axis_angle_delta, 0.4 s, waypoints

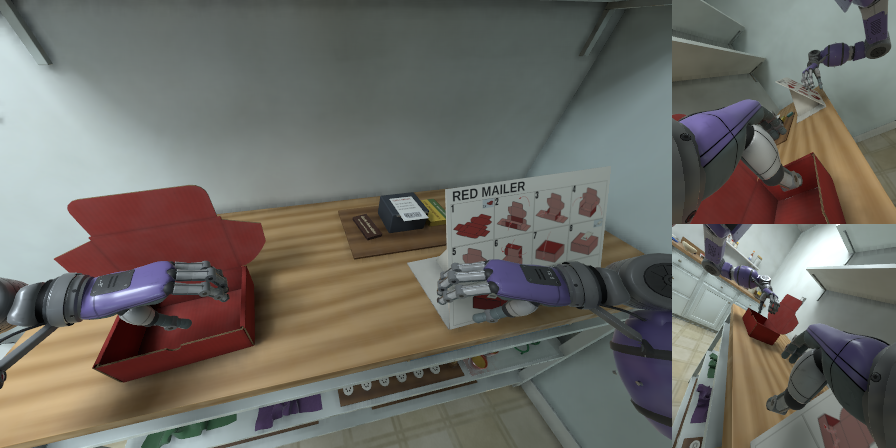R 351 -241 127, 16 47 -87, 27 83 50, 67, tips 15 6 124, 21 88 126, 4 88 125, -13 88 121. L 372 202 142, 17 -47 -86, -29 81 -50, 67, tips 15 -6 124, 21 -88 125, 4 -88 125, -13 -88 122. Base. Head -4 40. Camera 162 -6 488, 76 -6 -64, -7 -100 0

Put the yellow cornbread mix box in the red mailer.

right position: 0.0 0.0 0.0; gripper: 6.6; thumb: 0.0 0.0 0.0; index: 0.0 0.0 0.0; middle: 0.0 0.0 0.0; ring: 0.0 0.0 0.0
left position: 0.0 0.0 0.0; gripper: 6.7; thumb: -0.1 0.0 0.0; index: 0.0 0.0 0.0; middle: 0.0 -0.1 0.0; ring: 0.0 -0.1 0.0
base: 1.3 -6.7 -2.0
